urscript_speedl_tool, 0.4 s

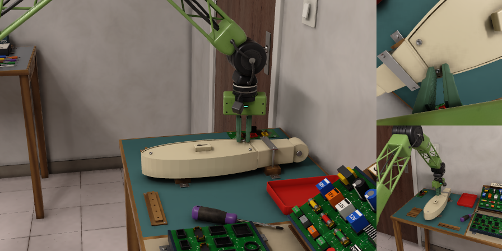R 151 546 1293, 1 100 0, -100 1 6, 13. Base. Camera 1414, 0 36 93, 100 0 0

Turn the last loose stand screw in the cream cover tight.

speedl(in_tool([-0.020, -0.029, 0.000, 0.00, 0.00, 0.00]), a=5)
rq_move(226)
set_base([0.000, 0.000, 0.000])
